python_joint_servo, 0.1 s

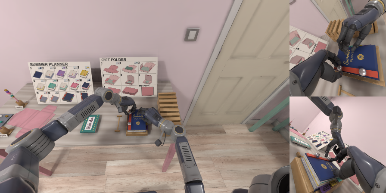R joints -39 6 39 82 87 -45 -93, 538 -18 77, 55 55 -63, 45 45 77, 24, tips 14 27 124, 24 66 126, 6 66 125, -10 40 66, -21 39 60. L joints 28 61 -79 69 73 -55 -23, 578 52 70, -1 0 -100, -55 83 1, 19, tips 15 -30 124, 24 -64 125, 6 -64 124, -10 -41 59, -22 -41 54. Torso joints 599. Base. Camera 114 -5 663, 71 -6 -70, -8 -100 0
right.servo_j([-0.677, 0.097, 0.687, 1.434, 1.514, -0.792, -1.620])
right.gripper.move(0.024)
right.move_thumb(0.014, 0.027, 0.124)
right.move_index(0.024, 0.066, 0.126)
right.move_middle(0.006, 0.066, 0.125)
right.move_ring(-0.010, 0.040, 0.066)
right.move_little(-0.021, 0.039, 0.060)
left.servo_j([0.489, 1.072, -1.370, 1.196, 1.276, -0.960, -0.404])
left.gripper.move(0.019)
left.move_thumb(0.015, -0.030, 0.124)
left.move_index(0.024, -0.064, 0.125)
left.move_middle(0.006, -0.064, 0.124)
left.move_ring(-0.010, -0.041, 0.059)
left.move_little(-0.022, -0.041, 0.054)
torso.move(0.599)
base.move(0.000, 0.000, 0.000)

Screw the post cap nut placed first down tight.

right.servo_j([-0.677, 0.097, 0.688, 1.424, 1.512, -0.791, -1.626])
right.gripper.move(0.037)
right.move_thumb(0.013, 0.014, 0.125)
right.move_index(0.024, 0.066, 0.125)
right.move_ring(-0.010, 0.040, 0.065)
left.servo_j([0.488, 0.952, -1.300, 1.347, 0.808, -1.015, 0.165])
left.gripper.move(0.021)
left.move_thumb(0.015, -0.029, 0.124)
left.move_middle(0.007, -0.065, 0.125)
left.move_ring(-0.009, -0.039, 0.063)
left.move_little(-0.021, -0.041, 0.057)
